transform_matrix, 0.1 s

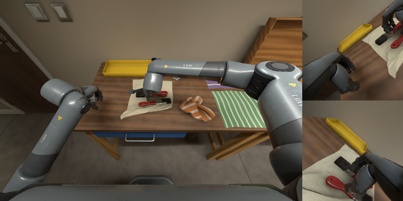R 560 19 908, 2 0 -100, 100 8 2, 44, tips 17 16 124, 26 77 125, 6 77 125, -15 78 121. L 472 269 952, 0 0 -100, -100 -1 0, 35, tips 17 -21 124, 26 -72 125, 6 -73 125, -15 -73 121. Base. Head 0 52. Camera 125 0 1416, 62 0 -79, 0 -100 0
right matrix: -0.080 0.997 0.020 0.560 0.997 0.080 -0.001 0.019 -0.002 0.020 -1.000 0.908; gripper: 0.044; thumb: 0.017 0.016 0.124; index: 0.026 0.077 0.125; middle: 0.006 0.077 0.125; ring: -0.015 0.078 0.121
left matrix: 0.007 -1.000 0.003 0.472 -1.000 -0.007 -0.004 0.269 0.004 -0.003 -1.000 0.952; gripper: 0.035; thumb: 0.017 -0.021 0.124; index: 0.026 -0.072 0.125; middle: 0.006 -0.073 0.125; ring: -0.015 -0.073 0.121
base: 0.000 0.000 0.000
head: 0.002 0.907

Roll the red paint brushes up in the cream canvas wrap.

right matrix: -0.114 0.993 0.020 0.543 0.993 0.114 0.000 0.017 -0.002 0.020 -1.000 0.906; index: 0.027 0.076 0.125; middle: 0.006 0.076 0.124; ring: -0.016 0.078 0.121
left matrix: 0.007 -1.000 0.004 0.472 -1.000 -0.007 -0.004 0.269 0.004 -0.004 -1.000 0.952; thumb: 0.017 -0.020 0.124; middle: 0.006 -0.072 0.125; ring: -0.014 -0.073 0.121
head: 0.004 0.906
